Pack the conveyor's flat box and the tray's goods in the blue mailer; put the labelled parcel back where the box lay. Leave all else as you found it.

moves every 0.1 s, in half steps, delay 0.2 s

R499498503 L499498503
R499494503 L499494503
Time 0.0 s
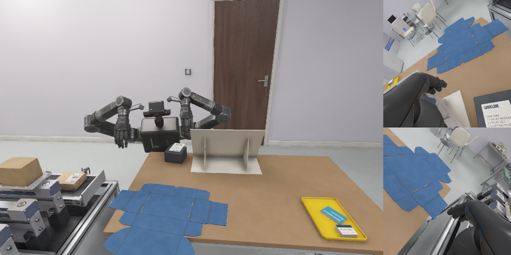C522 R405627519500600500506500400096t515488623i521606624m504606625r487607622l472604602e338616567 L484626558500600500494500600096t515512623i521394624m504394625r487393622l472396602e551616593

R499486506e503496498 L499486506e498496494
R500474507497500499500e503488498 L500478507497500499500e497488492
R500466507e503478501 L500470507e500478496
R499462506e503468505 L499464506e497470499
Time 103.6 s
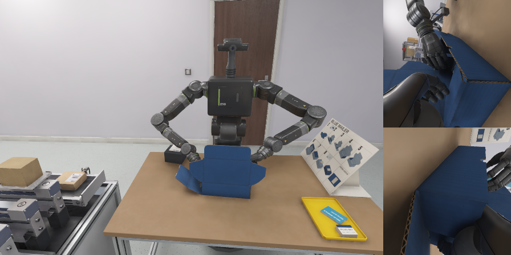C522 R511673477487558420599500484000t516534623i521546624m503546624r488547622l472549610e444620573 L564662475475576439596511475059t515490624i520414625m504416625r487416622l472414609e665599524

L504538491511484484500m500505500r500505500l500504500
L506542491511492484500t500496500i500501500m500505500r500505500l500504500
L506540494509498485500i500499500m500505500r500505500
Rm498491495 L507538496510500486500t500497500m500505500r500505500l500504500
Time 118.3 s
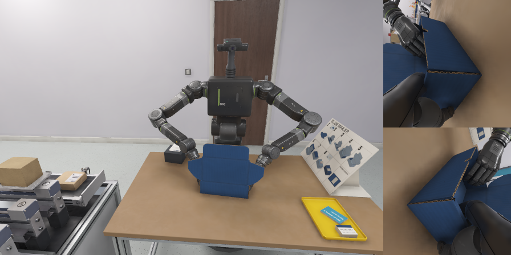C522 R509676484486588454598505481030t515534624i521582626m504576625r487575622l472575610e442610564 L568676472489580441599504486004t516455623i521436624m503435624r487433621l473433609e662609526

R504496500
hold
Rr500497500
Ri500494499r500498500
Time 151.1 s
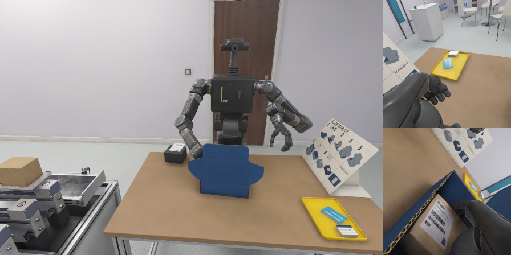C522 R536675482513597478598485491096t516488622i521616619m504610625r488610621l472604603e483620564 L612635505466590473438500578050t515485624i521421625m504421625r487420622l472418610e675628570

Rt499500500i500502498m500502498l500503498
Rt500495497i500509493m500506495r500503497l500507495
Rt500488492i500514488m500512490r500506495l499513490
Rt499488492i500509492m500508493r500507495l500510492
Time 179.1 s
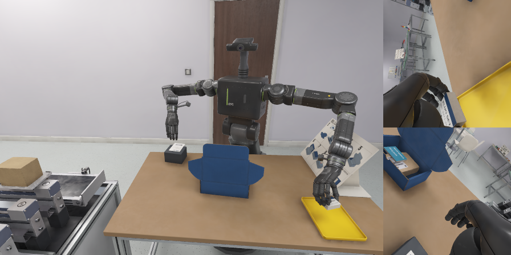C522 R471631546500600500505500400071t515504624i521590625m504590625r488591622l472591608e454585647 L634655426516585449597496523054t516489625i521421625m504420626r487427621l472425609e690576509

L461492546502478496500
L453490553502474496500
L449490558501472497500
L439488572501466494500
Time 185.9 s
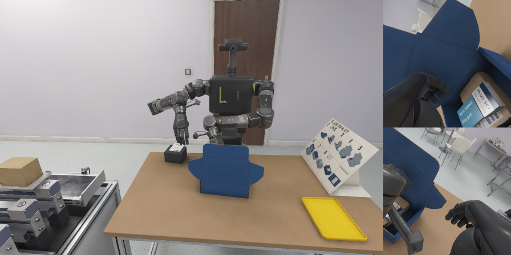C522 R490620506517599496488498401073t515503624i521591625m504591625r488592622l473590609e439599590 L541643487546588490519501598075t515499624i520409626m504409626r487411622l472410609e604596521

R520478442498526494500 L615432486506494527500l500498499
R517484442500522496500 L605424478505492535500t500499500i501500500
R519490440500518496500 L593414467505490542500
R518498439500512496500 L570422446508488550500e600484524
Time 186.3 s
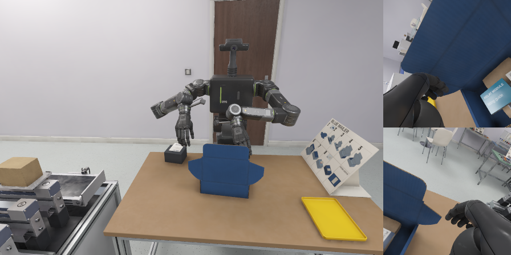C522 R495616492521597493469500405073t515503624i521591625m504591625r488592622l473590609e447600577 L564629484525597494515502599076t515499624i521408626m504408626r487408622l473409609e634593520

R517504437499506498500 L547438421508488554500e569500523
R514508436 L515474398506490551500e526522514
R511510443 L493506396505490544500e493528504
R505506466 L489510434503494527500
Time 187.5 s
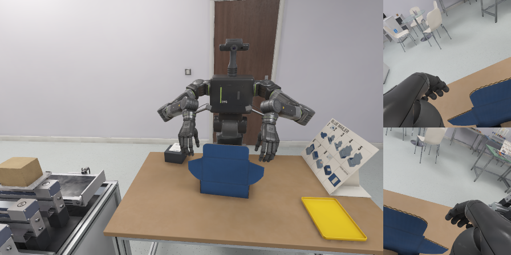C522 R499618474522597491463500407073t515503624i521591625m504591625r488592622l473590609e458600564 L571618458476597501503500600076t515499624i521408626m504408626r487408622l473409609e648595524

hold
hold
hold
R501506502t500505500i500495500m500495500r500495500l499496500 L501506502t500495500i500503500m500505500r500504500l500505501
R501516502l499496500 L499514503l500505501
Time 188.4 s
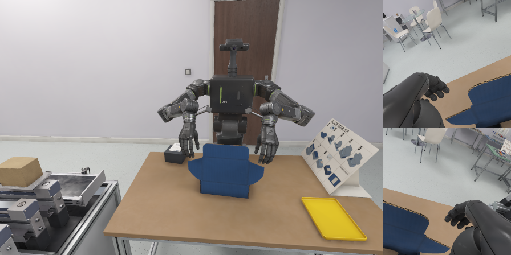C522 R499622474522597491463500407062t515508624i521585625m504585625r488586622l473583611e458602565 L571622459476597501503500600066t515493624i521411626m504414626r487412622l474418611e648598525

R501518502t500504500i500495500m500495500r500495500l499508498 L498518501t500496500i500503500m500505500r500505500l499492498
R501520502t500504500i500495500m500495500r500495500 L498518501t500496500i500504500m500506500r500505500
R501520502t500504500i500495500m500495500r500495500 L499516503t500496500m500506500r500505500
R499520503t500504500i500495500m500495500r500495500 L499516503t500496500i500504500m500506500r500505500
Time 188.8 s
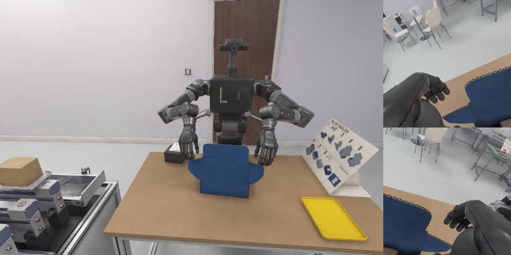C522 R499626474522597491463500407050t515513624i521579625m504579625r488579622l473587610e458604566 L571626459476597501503500600055t515488624i521415626m504420626r487418622l473413610e648600525

R499518503t500504500i500495500m500495500r500495500 L499516503t500496500i500504500m500506500r500505500
R499518503t500504500i500495500m500495500r500495500e498502504 L499518503t500496500i500504500m500506500r500506500
R501518502t500504500i500495500m500495500r500495500 L499516503t500496500i500505500m500506500r500506500
R501518502t500504500i500495500m500495500r500495500 L499516503t499496500i500505500m500506500r500506500
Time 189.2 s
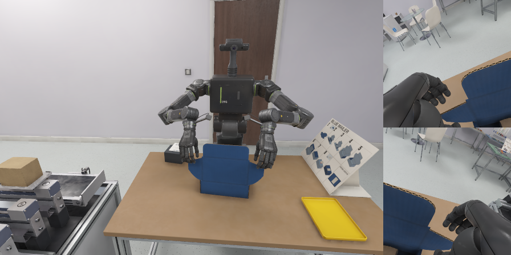C522 R499631474522597491463500407041t515517624i521573625m504573625r488574622l472590609e458606567 L570630459476597501503500600045t515484624i521420626m504427626r487424622l473410609e648601526

R501520502t500504500i500495500m500495500r500495500 L499518503t499496500i500506500m500506500r500506500
R501520502t500504500i500495500m500495500r500495500 L499518503t500496500i500506500m500506500r500506500
R501510502t500504500i500495500m500495500r500495500 L501516502t500496500i500506500m500506500r500506500
Rt499504500i500495500m500495500r500495500 L501514502t500496500i500507500m500506500r500506500
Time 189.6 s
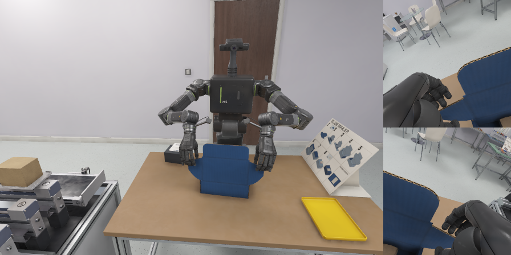C522 R499636474522597491463500407028t516523624i521566625m504566625r488566622l472590609e458608568 L570635459476597501503500600032t515478624i521427626m504436626r487433622l473410609e648604527

Rt499504500i500495500m500495500r500495500 L499508503t500496500i500507500m500506500r500506500
Rt500504500i500495500m500495500r500495500 L499502503t500496500i500507499m500507499r500506499
Rt500505500i500494500m500495500r500495500 Lt500495500i500507500m500501499r500506499
Rt500504500i500494500m500495500r500495500 Lt500495500i500506500r500506500
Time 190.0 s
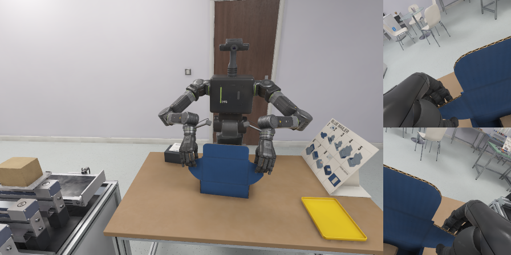C522 R499637473522597491463500407017t515528624i521559626m504559625r488560622l472590609e459608568 L570637459476597501503500600019t515474625i521436626m504443626r488440622l472410609e648605527

Rt500504500i500494500m500495500r500495500 Lt500495500i500505500
R499498503500502500500t500504500m500495500r500495500 L501496502500498500500t500495500i500507500r500499500
R500498504502508499500t500505500i500497499 L500496504503492501500t500495500i500506500
R503498508503516498500t500501499i500497499m500500499r500499499 L500496507503486501500t500495500i500506499
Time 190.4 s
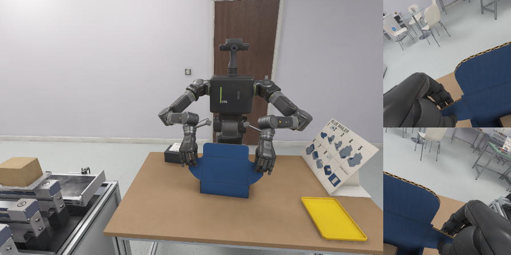C522 R499637473522597491463500407005t515533625i521553626m504553625r488554622l472590609e458608568 L570637459476597501503500600009t515468625i521443626m504443625r488446622l472410609e648605527

R504498510505524497500t501508497i500495498m500499499r500497499 L502498511506476501500t500495500
R505498511507532496500t502516494i499491497m500496498r500497498 L501498513508468502500t500498500i500501500
R508498516508544495500t502521492i499490495m500495497r500496498l501499500 L499498517511458502500t501492497i499504498m500502499r500503499e472498489
R510498520509552492500i499491496 L497498521514448503500t502485493i499509496m500504498e464498488
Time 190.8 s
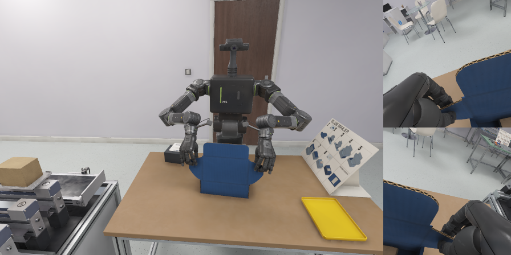C522 R499637475523597491453503412001t515534624i521549625m504552625r488553622l472590609e460608567 L570637460475597501492497600003t515464625i521449625m504443625r487442622l472410609e646605527

R515496519510558489500m501495498 L493498523515440505500t503479491i499511495m500505498r501505498l500501500e455504489
R518496517510564486500i500491496l500498500 L492498524514436508500e450508489
R521498515509566485500i500489496 L486498523514436510500t504481493
R523498514508564483500t503518493 L483498522513436513500l501502500
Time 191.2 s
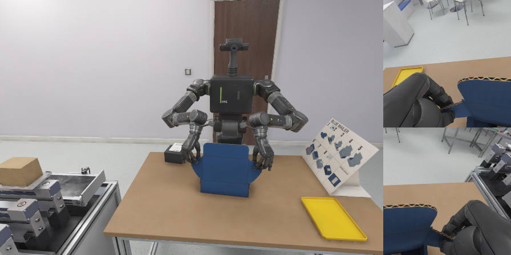C522 R501637478525596488421513440000t514536623i520548625m504551625r487553622l472589609e468611562 L570637464472596500451486586000t514461624i521450625m504445624r488442622l472411609e637606525

R526498512505560482500l501498500e544504477 L481498522512440516500i498512495
R527498509504556481500 L479498518511444514500
R527498504501546483500 L476500515509452513500
R527498502500538486500 L475500513506460513500i499515494r500501500l500501500
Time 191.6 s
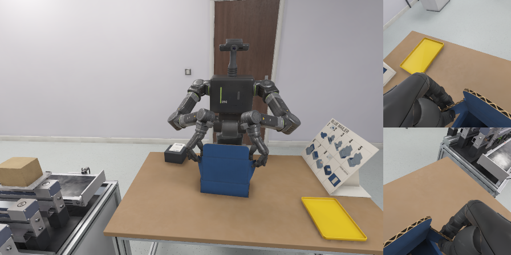C522 R506637480529593479405526484000t516536624i521549625m504550625r487550621l472586609e477612557 L567637468464593493420473553000t515461624i521448626m504446624r488445621l473413609e627609524

R526498500499528487500l500499500e521498489 L478500510503474512500t503483493i499513495
R522498498498518489500e506490491 L480500506502484511500
R516500499e501492494 L484502505503492508500
R513500499500500496500 Lt501483493i500516494r500501500l500501500
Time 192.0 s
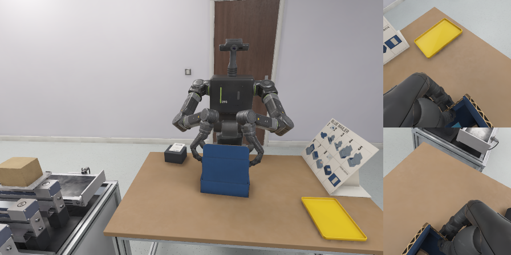C522 R509637480531590470407535510000t517536624i522551626m504550625r488550620l473585609e481612555 L563637469459590485411465529000t516460624i520446626m504446624r488446621l473414609e621611525

L492502503
hold
Rt499518494i498485494l500499500
hold
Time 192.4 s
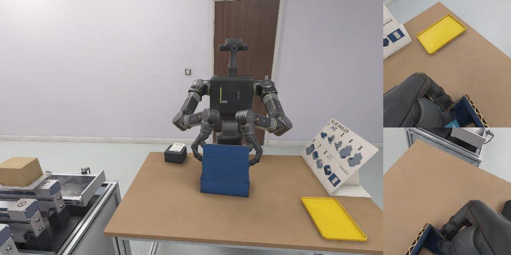C522 R510637480531590469408536513000t517536624i522551626m504550625r488550620l473584609e482612555 L563637469459590485410464525000t516460624i520445627m504446624r488447621l473415609e620611525

Rt499516494i498487495m500496498 Lt500485494i499515494m500502499r500501500l500501500
R511498502t499507498i498493498m500498499 L493500507t500493498i500507498m500501500
R513498506498494497500t499500500i499500500m500501500l500501500 L497500514500502504500t500501500i501500500m500499500r500499500l500499500
R512494507t499499500i499501500r500501500l500502500 L499498513i500499500r500498500l500498500e510498501
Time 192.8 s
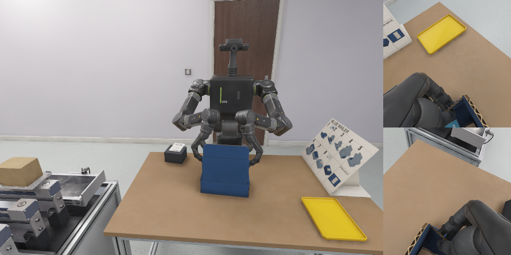C522 R510637480531590470408536513000t518536624i524552626m504550625r488550620l473583609e482612555 L563637469459590485410464525000t516461624i520445627m504446624r488447621l473416609e620611525

R508488505t499498499i499501500m500502500r500502500l500503500 L500492507t500502500i500499500m500498500r500497500l500498500e511488495
R503468501499496498500t500498499i500502500m500503500r500503500l500503500e483470492 L502466503501504502500t500502500i499499500m500498500r500497500l500497500e511472488
R501440502t500496500i500505501m500504500r500505500l500504500e466436484 L506436501498506501500t500504500i500497500m500496500r500496500l500496500e519450478
R510422505497482507500t499490501i500513498m500511500r500514501l500507498e468422480 L511436498488524503500t500510500i500490497m500491499r500491500l501494499e541452483
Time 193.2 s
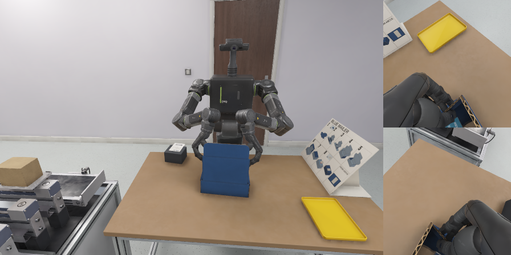C522 R511635481532590470408537511005t517534624i523554627m504552625r488551620l472586609e480610554 L563636471458589485411462526006t516462624i520440628m504443625r488445621l472414609e623609524

R527424509496464519500t498487501i499519497m500514500r499518502l500509497e484430482 L517462494479546504500t499516500i500485496m500487499r500486501l500490496e567480500
R541432509492454529500t498491500i498515497m500512500r500513501l501503499e489428483 L521484492473560503500t499519500i500481495m500482500r500483501l500491496e579500512
R548440508490450530500t499497500i499506500m500508501r500505500l500503499e488416484 L521494489472564504500t500519500i500483499m500482501r500482500l499488494e582508521
R546448506492448531500t500501500r500502500l500499500e488408489 L521498489470562505500t500512500i501492501m500489501r499487500l500493496e584510527
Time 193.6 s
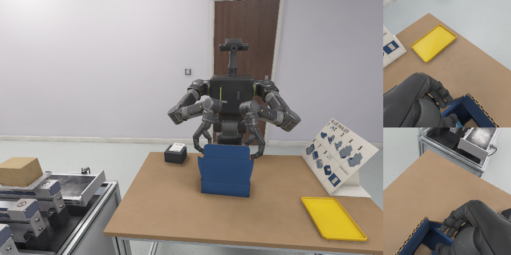C522 R514622482530591472405531498024t516525624i522565626m504563625r487564621l472592608e476598551 L564625470454587486418464544025t516472624i520431625m504434624r488435621l473407608e631603522

R545450507492446531500t500502500l500499501e493404493 L519498488470562505500t500505500i501498502l499495497
R545454507490448530500i500499500l500498501e506424494 L518500491472562504500
R546454502490448530500i500499500l500497501e515444493 L517498489470562505500r500499500l499497499
R551462491490448530500l500496501 L517498489470560505500i500501500l500498499
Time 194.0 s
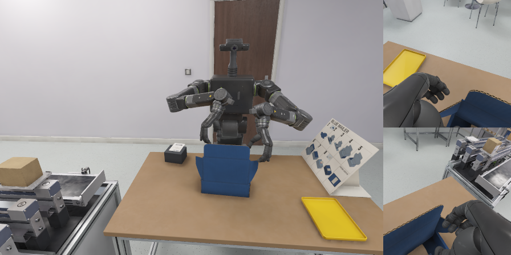C522 R525609483516595475411503454033t515522624i521571625m504570626r487570622l472594607e474574548 L569625467445583492456479587059t515490624i521416625m504417625r487417622l473399604e653604529

R555474482492448531500l500497501 L517504489473562506500l500501500
R558476468490448530500l500497501 L516496485471562507500l500502501
R561488459490448530500l500496500 L517500486470560505500l500503501
R560496457490450530500l500498500 L516500488472558504500l500504502
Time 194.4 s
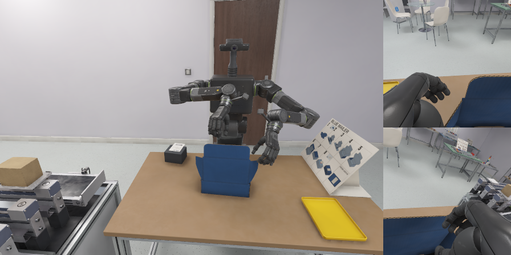C522 R536602480504596473438481424033t515523624i521570625m504570626r487570622l472589609e480567546 L572625465441580502502498600058t515490624i521417625m504417625r487416622l472399604e664604536

R554504458491454527500l500497500 L513500487474556504500
R542514466493464519500l500495500 L511500488474554504500l500503502
R523532481495480510500l500494500 L510500489473554506500l501504502
R506548491498490504500l500495500 L509502487472556504500l500503502
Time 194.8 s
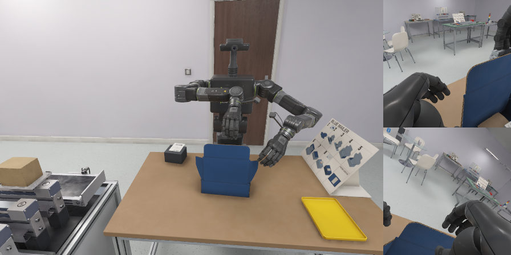C522 R549602470493594467475466409033t515523624i521570625m504570626r487571622l472585609e487567544 L576626462441580512544519588058t515490624i521417625m504417625r487416622l472403606e664605536

R501556497l500496500 L506506487472560504500l500503501
R497548499l500496500 L499516487472560504500l500503501
R498526501l500496500 L480538484476548503500l500502501
Rl500496500 L460550490482532502500l500501500
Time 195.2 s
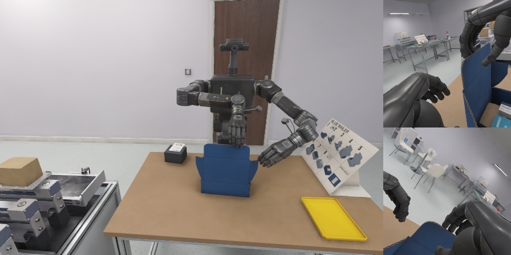C522 R551613467493594466482465408032t515523624i521570625m504570626r487571622l472578609e487573543 L578627459445581520574536556058t515490624i521417625m504417625r487416622l473409608e651607530

L437536509491516501500l499501500
L431516525l499502500
L456506540499500498500
L484500541l500502500
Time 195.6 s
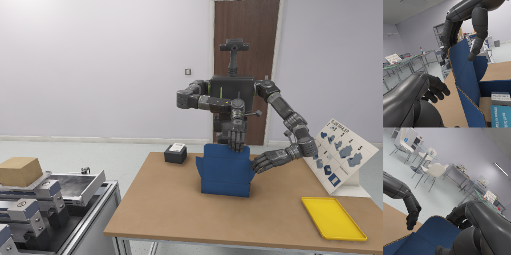C522 R551615467493594465482465408032t515523624i521570625m504570626r487571622l472574609e487574543 L570636458448582523583543536058t515490624i521417625m504417625r487416622l473411609e639608526

L497498525e521506510
hold
hold
hold
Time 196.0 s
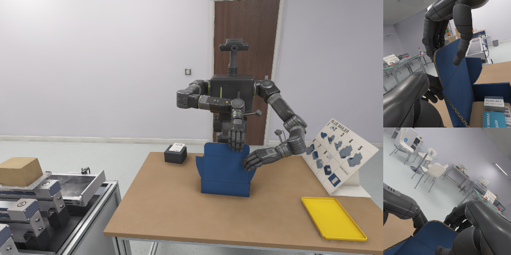C522 R551615467493593465482465408032t515523624i521570625m504570626r487571622l472573609e487574543 L564637465449583523583542536058t515490624i521417625m504417625r487416622l472414609e643612529

hold
hold
R499496506 L498496504
R497496507 L497494507
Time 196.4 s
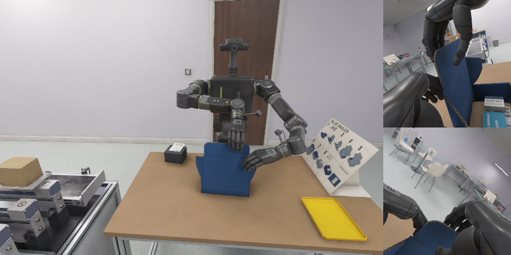C522 R551615467493594465482465408032t515523624i521570625m504570626r487571622l472573609e487574543 L564637464448583523583542536058t515490624i521417625m504417625r487416622l472414609e643612529

hold
hold
Lt501499501
hold
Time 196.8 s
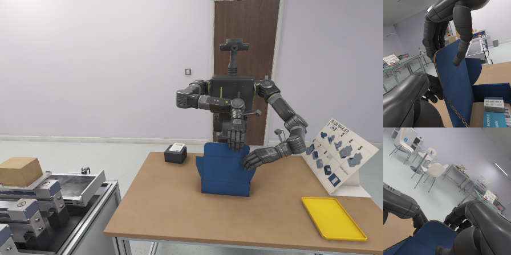C522 R551615467493594465482465408032t515523624i521570625m504570626r487571622l472573609e487574543 L564636465448583523583542536058t515490624i521417625m504417625r487416622l472414609e643612529

R500498504498498501500t500504500i500495500m500494500r500495500l501495500
R504498507498494501500
R504498510493494500500t500504500i500494500m500494500r500495500l500495500
R501500513482496502500t500504500i500494500m500494500r500495500l500495500
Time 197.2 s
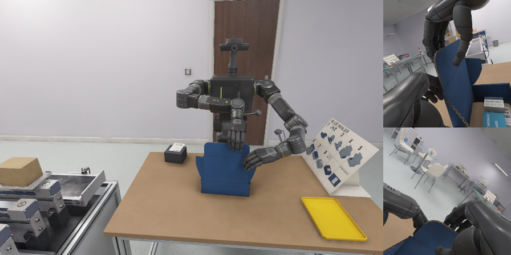C522 R551615468493593465483464408027t515525624i521568626m504567626r487568622l473570609e487574543 L564636465448583523583542536058t515490625i521417625m504417625r487416622l472414609e643612529

R501502521472500504500t500504500i500494500m500494500r500495500l500495500
R503506527461500506500t499504500i500494500m500494500r500495500l500494500e498518501 Lt501499499
R503512531455500507500t499504500i500494500m500494500r500495500l500500499e504522500 Lt500500499
R503516534450500508500t500504500i500494499m500494499r500495500l500501500
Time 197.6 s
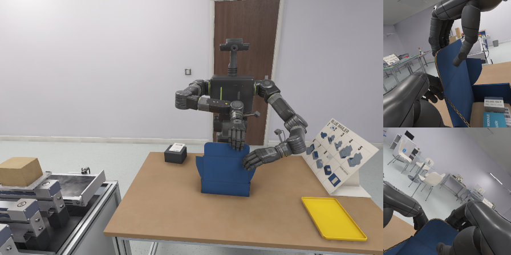C522 R552615470492588453486453413017t516529624i521561626m504560626r487562622l473565609e485576544 L564636465448583523583542536058t515490625i521417625m504417625r487416622l472414609e643612529

R503524534443500508500t500504500i500494499m500494499r500494500
R504532533434500511500t500504500i500499500r500494500
R505540530428500513500t501505499i499496499m500499500r500493500l500499500e531606511
R502550522425500512500t502515494i499489495m500498498l500498500e530638528
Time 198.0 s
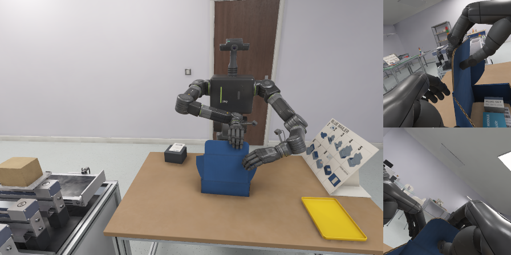C522 R553618476487559420490419442006t515534625i522556626m504552625r487555622l472565609e488587544 L564636465448583523583542536058t515490624i521417625m504417625r487416622l472414609e643612529

R501548516442500509500t503524489i499481492m500495496r501494498e528614532
R500526507470500505500t503523490m501492495r502492496l501497499e516554518
R498512501t503519492m501490495r502490495
hold
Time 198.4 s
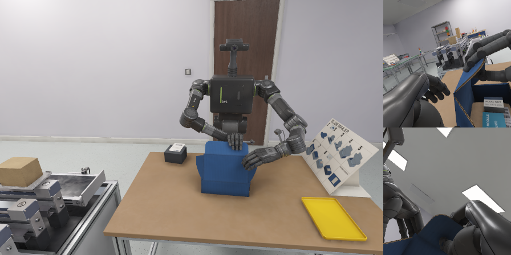C522 R553623480484518403497402483000t515540622i522553624m504553625r486553624l472563610e492606548 L564636465448583523583542536058t515490624i521417625m504417625r487416622l472414609e643612529

hold
R501522528498500501500t501510497i498494498m500495498r501495498e499532517 L503500512491498501500
R506538553497500502500t500501500i500501500m500501500r501500500e493558533 L505502523481496503500
R504538543504502500500t500499500r500501500l500501500e495552529 L507502529479496504500
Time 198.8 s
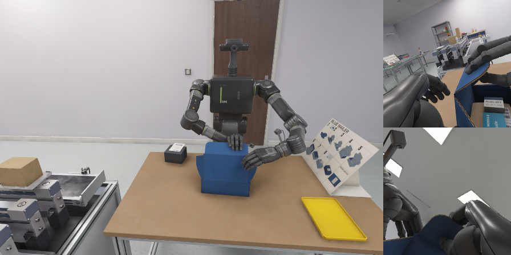C522 R553624481485512402498401488000t515540622i523553624m504553625r486553623l473561609e492610550 L564636465448583522583542536058t515490624i521417625m504417625r487416622l472414609e645613530

R498528515515502498500t500498500i501500499m500501499r500501500l500502500e494532520 L506502527481496503500
R498522504519502497500t500496500i500499499m500500499r500500499l500503500e489524519 L504500517488496503500
R497526502524500497500t500496500i500499499r501501499l500504500e488526522
R496528500526500496500t500490501i500507499m501507498r501506498l500509500e489520516 L498498504500500500500
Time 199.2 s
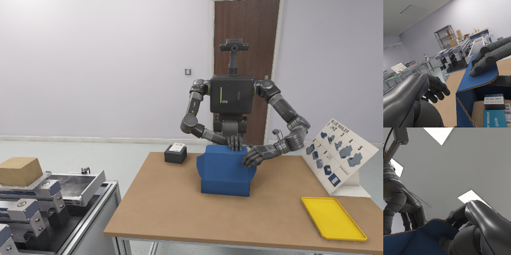C522 R555630488485517403497402483004t515539622i524558626m504559626r486558625l472562609e490618555 L566637470446584508581549531058t515490624i521417625m504417625r487416622l472414609e652617536

R496526498526502496500t500488502i498510499m501508498r501510498l500510501
R497530495528502496500i497510499m500509498r501509497l500506501
R495532489531500497500i497505499m499504498r502508497l500501500
R494532483531500497500t500498500i496501499r502504497
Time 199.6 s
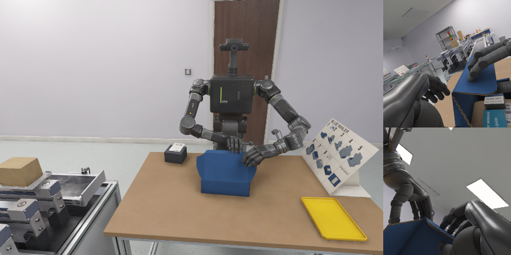C522 R555635488485534407494406467028t515528624i524570625m505572626r487569623l472573609e489621557 L565637471446584507581550531058t515490624i521417625m504417625r487416622l472414609e653617536

R492532479528500496500i497497499m500494499r501501499l500499500
R490528478522500498500i498500500m500499500r499500501
R490518478515500498500i501497501m500497501r499498502
R492510484509502499500t500498500m500497501r499497501
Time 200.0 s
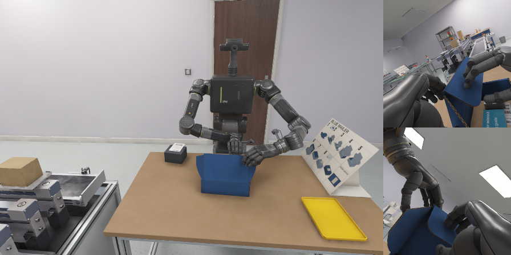C522 R554641485487551415492414449035t515525624i519576624m504574624r489574620l472572609e487621558 L566637470445583507581550532058t515489624i521416625m504417625r487416622l472414609e653617536

R495506492r500496500
Ri501495500m500496500r500498500
Rt501507499m500499500 Lt500501501
Rt502518496i500492498m500497499
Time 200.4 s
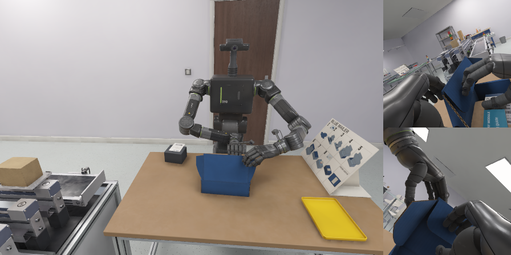C522 R554643483487555418491417446034t515523624i520573625m504572625r488570621l472572609e488620558 L566637470445583507581550532058t515489624i521416625m504417625r487416622l472414609e653617536

Rt502524493i499489497m500495498 Li500502501
Rt499493502i500501501m500499501
Rm500502502 Lt501501500i501501500
Rt499484504i501507502 Lt501497500i500503500m500501500r500505500l500506500
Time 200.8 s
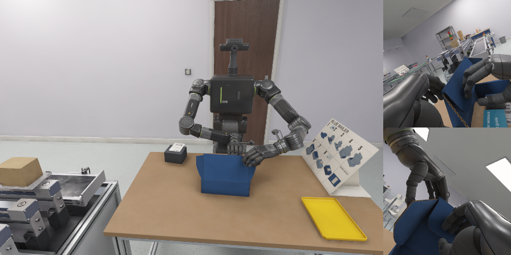C522 R554643482487556418491417445007t516542620i520563623m504567623r488570621l472572609e488620558 L566637470445583507581550532059t515491625i521416626m504417625r487416622l472414609e653617536

R497496514t500492501i500509501m500506501r500502500l500503500e496494498 Lt501491499i500506499m500503499
R498494546t500490500i500515501m500512501r500508500l500508500e489502505 Lt501486498i500508499m500504499
R496486571503492501500t500486500i500521500m500514500r500512500l500513500e469502515 L498498504t501491499i501506500m500502500r500502500
R478474578510478501500i500517499m500516499r500511500e426480521 Lt501495500i501507500m500504501r500505500l500504500
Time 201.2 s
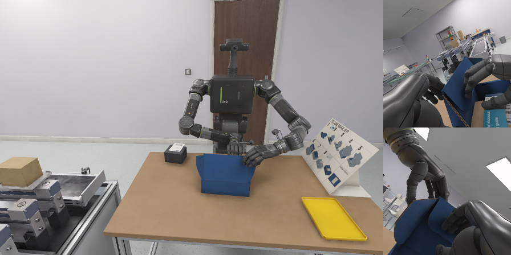C522 R554643484487556418491417445030t515524625i521568625m504570625r488571621l472573609e487620558 L566637470445583507581550532056t515488625i520417625m504418625r487420622l472419609e653617536

R459460569517462501500i500504500m500512499r500506500e387448527 Lt500499500m500504500r500507500l500506500
R446452553522452500500i500497500e364418539 Lm500504500r500506500l500506500
R439448541523446499500i500495500m500498500e357392555 Lt500501500i500503500m500503500r500505500l500505500
R433450529526444500500m500494501
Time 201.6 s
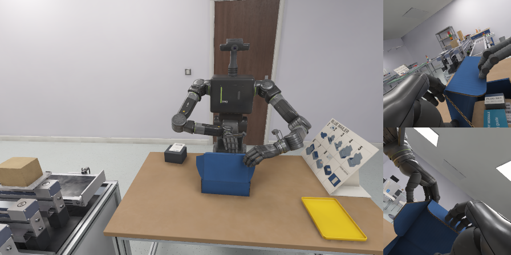C522 R549637500503563422504422437063t515511625i521587625m504590625r488584622l472585609e465610564 L565637470445583507581550532041t515479624i521424625m504424625r487427622l472425609e653617536

R431456515526444500500m500494500e387378586 Lt500501500r500502500
R428462498523448499500m500496500e418390583 Lm500501500
R423470483521452499500e445412570 Lt500501500
R418472472521452499500
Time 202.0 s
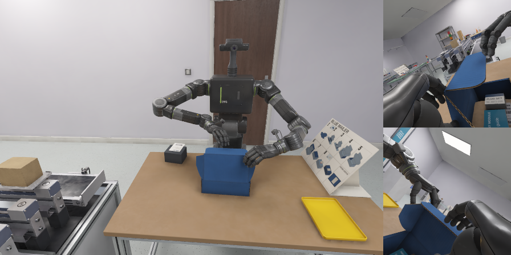C522 R535628505530575442531434431059t515510625i521584625m504585625r488584622l472586609e441585581 L565637470446584507581550532040t515480624i521425625m504426625r487431622l472429609e653617536

R416474466522452500500
R414474458522454500500
R417476451519458500500 Lt500501500
R423478438517462501500
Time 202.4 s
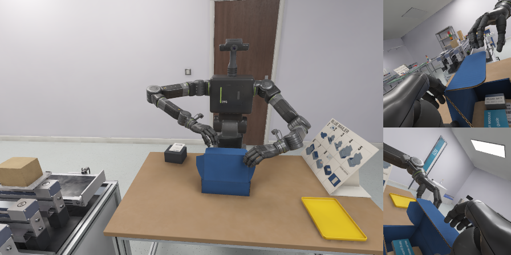C522 R518623499547582468555445438058t515510625i521584625m504583625r488584622l472586609e437573586 L565637470446584507581550532040t515481624i521426625m504427625r488431622l472429609e653617536

R440484420512474500500
R457502411507486500500
R475542423
R496570448
